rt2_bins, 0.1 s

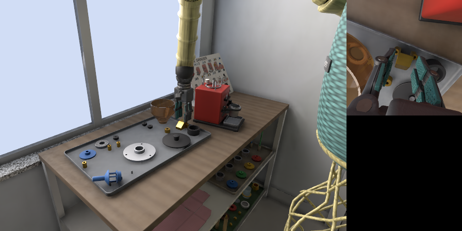R 688 -342 846, 0 0 -100, -97 25 0, 44. Base. Camera 301 628 1327, 38 -83 -42, -91 -42 1

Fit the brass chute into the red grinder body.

0 128 130 127 128 128 128 156 128 128 128
